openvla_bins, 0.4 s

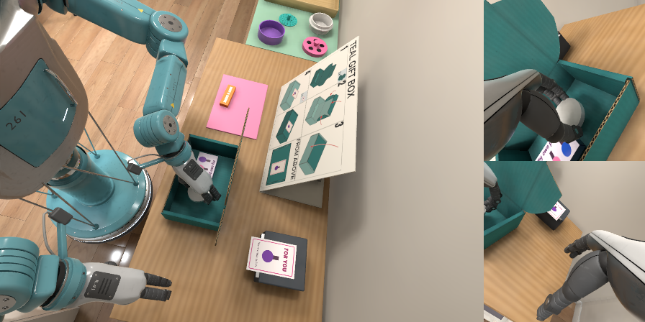R -203 229 471, -12 42 90, 97 24 1, 96, tips 15 -12 123, 21 106 124, 4 106 125. L -118 83 656, -12 42 90, -83 -54 14, 50, tips 15 -14 124, 21 -78 125, 4 -80 125. Base. Camera 691, 12 -42 -90

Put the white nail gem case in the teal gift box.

128 128 128 128 128 128 255 128 128 128 128 128 128 128 128 128 126 147 145 130 121 113 94 128 128 128 128 128 128 128 128 128 128 128 128
